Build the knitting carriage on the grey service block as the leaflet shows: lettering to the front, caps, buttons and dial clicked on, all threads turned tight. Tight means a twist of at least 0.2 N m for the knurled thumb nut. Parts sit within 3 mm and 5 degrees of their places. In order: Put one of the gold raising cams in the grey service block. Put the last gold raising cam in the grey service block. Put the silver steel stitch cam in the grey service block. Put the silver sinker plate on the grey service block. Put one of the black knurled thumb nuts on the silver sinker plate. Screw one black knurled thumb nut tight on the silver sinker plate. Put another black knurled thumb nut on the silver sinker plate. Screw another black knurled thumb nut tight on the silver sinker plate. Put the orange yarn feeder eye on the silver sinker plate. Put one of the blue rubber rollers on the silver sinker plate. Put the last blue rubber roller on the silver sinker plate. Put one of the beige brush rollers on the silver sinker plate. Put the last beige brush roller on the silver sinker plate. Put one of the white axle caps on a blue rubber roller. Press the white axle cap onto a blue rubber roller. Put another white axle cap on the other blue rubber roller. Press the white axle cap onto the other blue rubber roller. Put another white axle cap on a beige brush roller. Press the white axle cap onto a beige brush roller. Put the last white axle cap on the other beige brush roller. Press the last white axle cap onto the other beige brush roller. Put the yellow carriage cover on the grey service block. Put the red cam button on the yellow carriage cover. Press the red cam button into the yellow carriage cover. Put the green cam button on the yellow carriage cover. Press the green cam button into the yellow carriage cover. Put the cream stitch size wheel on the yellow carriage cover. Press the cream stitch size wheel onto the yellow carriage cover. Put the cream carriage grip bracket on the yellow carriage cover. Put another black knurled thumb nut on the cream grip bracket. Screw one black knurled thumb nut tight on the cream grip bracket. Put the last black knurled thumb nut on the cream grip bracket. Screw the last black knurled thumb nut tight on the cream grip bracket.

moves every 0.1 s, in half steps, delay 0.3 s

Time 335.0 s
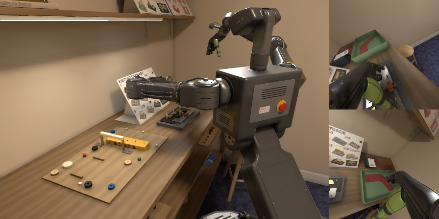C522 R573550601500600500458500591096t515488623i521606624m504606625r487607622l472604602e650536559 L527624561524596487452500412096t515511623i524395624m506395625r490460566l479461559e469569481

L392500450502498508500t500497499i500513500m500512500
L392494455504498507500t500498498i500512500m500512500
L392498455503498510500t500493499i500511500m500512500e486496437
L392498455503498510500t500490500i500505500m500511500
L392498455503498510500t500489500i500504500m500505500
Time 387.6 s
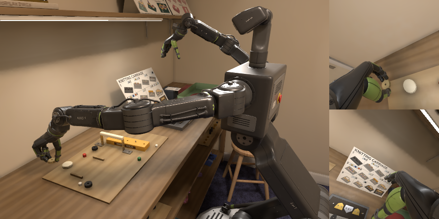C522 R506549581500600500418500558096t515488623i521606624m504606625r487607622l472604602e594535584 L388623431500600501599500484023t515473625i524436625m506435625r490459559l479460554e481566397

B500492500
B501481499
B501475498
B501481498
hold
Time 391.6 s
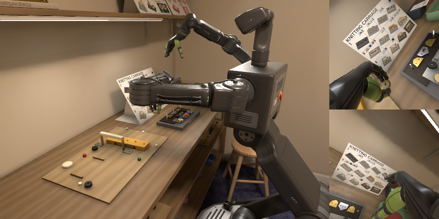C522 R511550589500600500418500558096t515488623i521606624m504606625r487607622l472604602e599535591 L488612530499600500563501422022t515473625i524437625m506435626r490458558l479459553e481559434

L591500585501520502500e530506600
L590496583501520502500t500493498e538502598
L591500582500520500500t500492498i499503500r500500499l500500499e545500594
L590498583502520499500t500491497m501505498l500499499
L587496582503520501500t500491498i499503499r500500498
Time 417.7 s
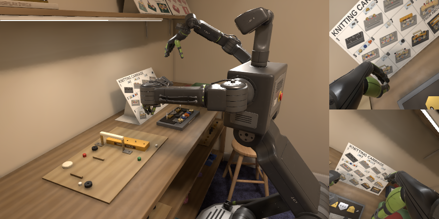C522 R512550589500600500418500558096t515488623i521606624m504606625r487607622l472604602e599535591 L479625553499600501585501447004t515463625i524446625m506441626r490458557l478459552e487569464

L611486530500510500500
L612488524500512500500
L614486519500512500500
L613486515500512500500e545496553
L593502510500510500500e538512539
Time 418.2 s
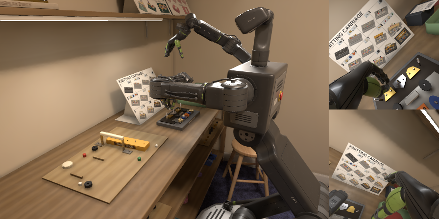C522 R512550589500600500418500558096t515488623i521606624m504606625r487607622l472604602e599535591 L509622565499600500579501439004t515463625i524446625m506441626r490458557l478459552e496568479

L556528506e525538520
L522536499e513542507
L505518497
hold
L501498497
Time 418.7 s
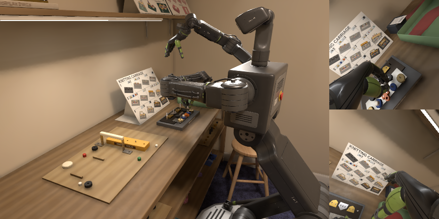C522 R512550589500600500418500558096t515488623i521606624m504606625r487607622l472604602e599535591 L534623569498600500573502432004t515463625i524446625m506441626r490458557l478459552e506571490

hold
hold
hold
L498498497
hold
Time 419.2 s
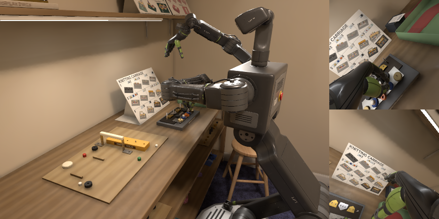C522 R512550589500600500418500558096t515488623i521606624m504606625r487607622l472604602e599535591 L535626569499600500573501432004t515463625i524446625m506441626r490458557l478459552e507574490

hold
hold
L501502497502502499500
L501508497
L501512497
L501510497e504520500
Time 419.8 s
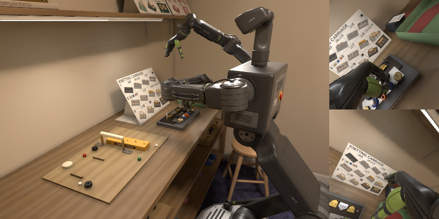C522 R512550589500600500418500558096t515488623i521606624m504606625r487607622l472604602e599535591 L535626569499600501573501432004t515463625i524446625m506441626r490458557l478459552e506574490

L501506497
hold
hold
hold
L501498497t500496499i500501500m500503499
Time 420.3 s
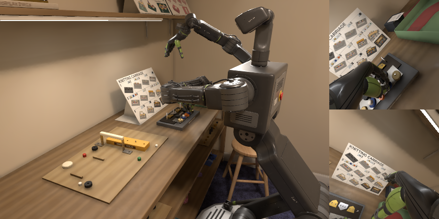C522 R512550589500600500418500558096t515488623i521606624m504606625r487607622l472604602e599535591 L535629569499600501573501431004t515463625i524446625m506441626r490458557l478459552e506577489

L501500497t499500500i500501500m500501500
Lt500502500i500498500m500498500
Lt500504500i500496500m500496500
Lt500507499i501490500m500492499r500500502l500500502
Li500491499m500494499r500502503l501502503
L501488497t500503500i500495500m500499500r500501506l501502503
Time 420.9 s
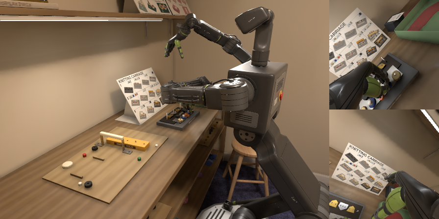C522 R512550589500600500418500558096t515488623i521606624m504606625r487607622l472604602e599535591 L535629569499600501573501431007t515465625i524445626m506440626r490458557l478459552e506577489

L499476498m500502500l500501502
L490478506r500500504l500500502
L483486514499500498500l500500502
L484496513r500500502
L489504509l500500502
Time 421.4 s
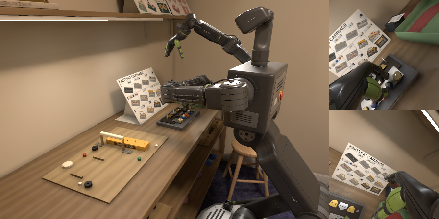C522 R512550589500600500418500558096t515488623i521606624m504606625r487607622l472604602e599535591 L534626569499600501573501431019t515470625i524436625m506436626r490460563l479460555e506577489

L493510504500500500500
L497512499l500500502
L498518497t500498499
L498520497
L496522497
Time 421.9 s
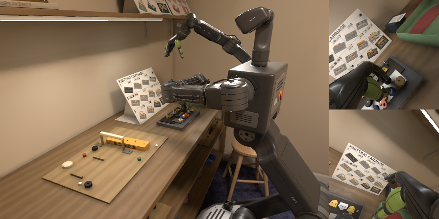C522 R512550589500600500418500558096t515488623i521606624m504606625r487607622l472604602e599535591 L531626572500600500572500431020t515472625i524437626m506436625r490460566l478460558e507576490

Lt501497500
L495520496
L496520493
L497520495t502496500
Lt502496500
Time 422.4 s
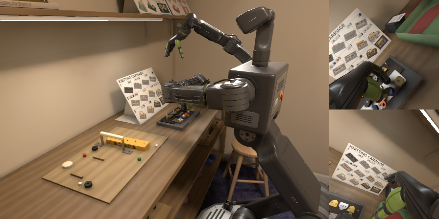C522 R512550589500600500418500558096t515488623i521606624m504606625r487607622l472604602e599535591 L532627572501600500572499431020t514471624i524437626m506436625r490460566l478460559e507577490

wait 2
L496512497t503499500i500498500m500498500
L495504496
L495496496t503500500
L495486491501502502500
L486478467501512502500e467484470
L473476435503522501500t499501500e441484439
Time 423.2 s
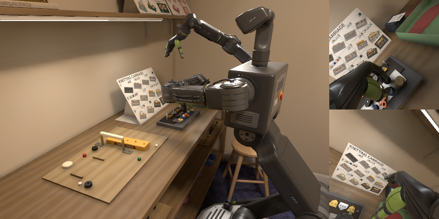C522 R512550589500600500418500558096t515488623i521606624m504606625r487607622l472604602e599535591 L531626572501600499572499431021t515471625i524435626m506435625r490460566l478460559e507577490

L461488410502532499500e425494407
L453498396500540500500t498501500e425500386
L449502391500542500500t499501500e432498371
L450504390500542500500e444494362
L451504392500542500500e458494354
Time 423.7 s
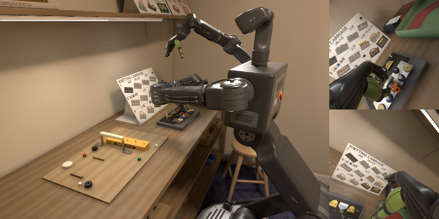C522 R512550589500600500418500558096t515488623i521606624m504606625r487607622l472604602e599535591 L524623558500600500558500419022t516471624i524435626m506434625r490460566l478460559e495574478

L451504392499540498500e473492353
L451502392499540498500e487484354
L451504392500542500500e502480359
L450502395502542499500
L450504395500540500500
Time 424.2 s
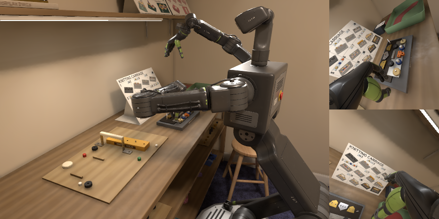C522 R512550589500600500418500558096t515488623i521606624m504606625r487607622l472604602e599535591 L510624528500600501523501403022t515472624i524435626m506434625r490460566l478460559e481572440

L448504394500540500500
L448504394500540500500
L449504396500540500500
L452510401498538501500
L468528431497528499500
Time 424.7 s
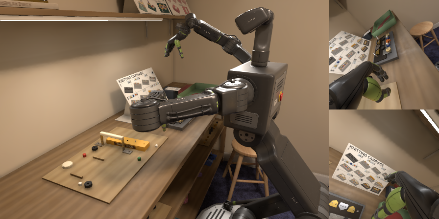C522 R511550589500600500418500558096t515488623i521606624m504606625r487607622l472604602e599535591 L496626500500600502484501401022t515472624i524435626m506434625r490460566l478460559e486568404

L485544465497516499500
L496532489
hold
hold
hold
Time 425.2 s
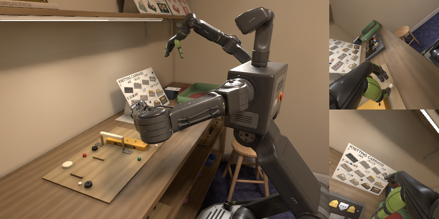C522 R511550589500600500418500558096t515488623i521606624m504606625r487607622l472604602e599535591 L487633481500600502460501408022t515472624i524435626m506434625r490460566l478460559e494569389

L502498499
L502500499
L506508499
L509518500500502500500
L509522500
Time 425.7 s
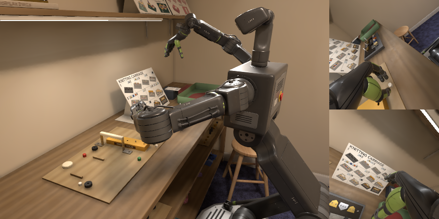C522 R511550589500600500418500558096t515488623i521606624m504606625r487607622l472604602e599535591 L487633481500600501460501409022t515472624i524435626m506434625r490460566l478460559e494570389

L504520500
L502514499
L502510499
hold
L502504499
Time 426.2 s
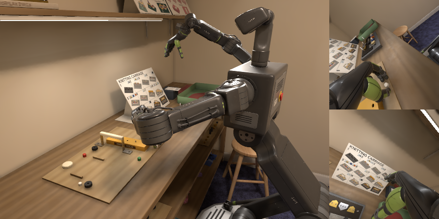C522 R511550589500600500418500558096t515488623i521606624m504606625r487607622l472604602e599535591 L488638481500600501459501409022t515472624i524435626m506434625r490460566l478460559e493571390

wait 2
L502502499t499500500
L502498499
hold
L502498499
hold
L502498499500500500500
Lt500496500i500506500m500505500
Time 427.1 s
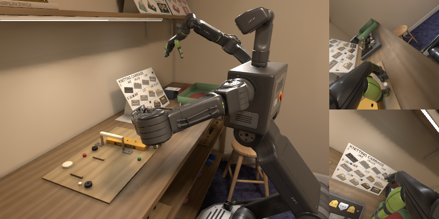C522 R511550589500600500418500558096t515488623i521606624m504606625r487607622l472604602e599535591 L488638481500600501459501409022t515472624i524435626m506434625r490460566l478460559e493571390

hold
Lt500495500i500506500m500505500
Lt500496500i500506500m500506500
Lt500496500i500506500m500505500
Lt500496500i500506500m500506500
Li499506500
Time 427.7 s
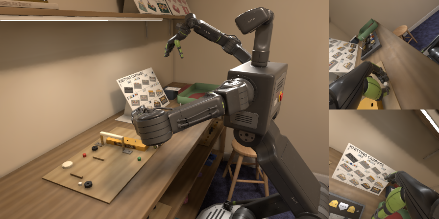C522 R511550589500600500418500558096t515488623i521606624m504606625r487607622l472604602e599535591 L488638481500600501459501409013t515468624i524441626m506440626r490460566l478460559e493571390

Lt500496499i499502499m500502499
Lt501492497i499503498m500503497r500500497l501500498
Li499502497
Lt501494498i500499499m500502499l501500497
Lr500500497
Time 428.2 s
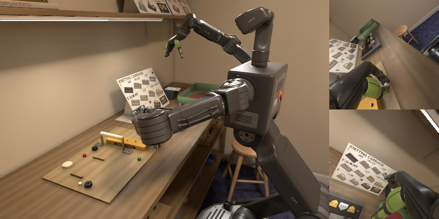C522 R511550589500600500418500558096t515488623i521606624m504606625r487607622l472604602e599535591 L488638481500600501459501409006t515466625i524447626m506444626r490460566l478460559e493571390

Lt500496499l500500498
hold
Lr499499499l500499498
L503498501
L504498503
hold
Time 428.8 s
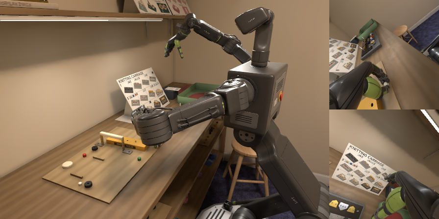C522 R511550589500600500418500558096t515488623i521606624m504606625r487607622l472604602e599535591 L488638481500600501459501409005t515465624i524446626m507443626r491460561l479460555e493571390

hold
hold
L510474513500496500500e496488505
L518452531500490500500e491484512
L533454564500480500500e478488535
L548470590500470500500e466492558
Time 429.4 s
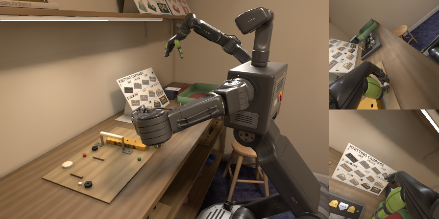C522 R511550589500600500418500558096t515488623i521606624m504606625r487607622l472604602e599535591 L488638481500600501459501409005t515465624i524446626m507443626r490459560l479459554e493571390

L555474602500466500500
L557474601500466500500m499504498r500499499
L557474601502466499500t500495499i499502499
L556476600502466499500r500499498l500500499
L555476602500464500500t499494498i500503499m500504498
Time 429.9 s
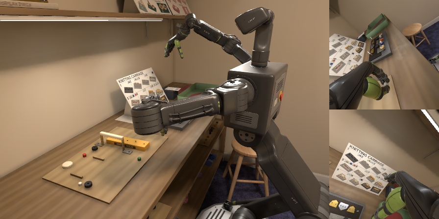C522 R511550589501600500418500558096t515488623i521606624m504606625r487607622l472604602e599535591 L498629499500600500479500402005t515465624i524446626m507443626r490459560l479459554e487568402

L554476601500464500500i500503499
L554476601501466502500r500499499l500499499e503504633
L550482594501468502500e517496633
L537506566501476502500
L520532532500486500500
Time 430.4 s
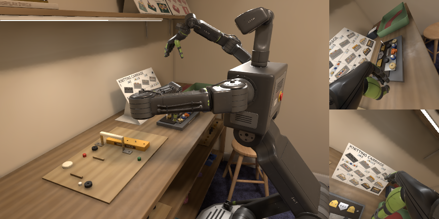C522 R511550589500600500418500558096t515488623i521606624m504606625r487607622l472604602e599535591 L512623527500600500511500401004t515465624i524447625m506444625r490458558l478459553e481570434

L507528508
hold
hold
L501500497
hold
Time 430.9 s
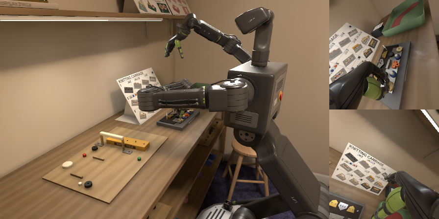C522 R512550589500600500418500558096t515488623i521606624m504606625r487607622l472604602e599535591 L520626543499600500529500404004t515465624i524447625m506444625r490457558l478458552e484573455

L501504497
L501508497
L499510498
L499508498503500501500
L501504497
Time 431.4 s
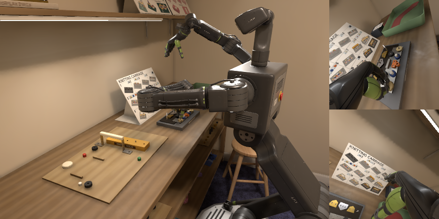C522 R512550589500600500418500558096t515488623i521606624m504606625r487607622l472604602e599535591 L520626543499600500529501404004t515465624i524447625m506444625r490457558l478458552e484574455

hold
hold
hold
hold
L501498497
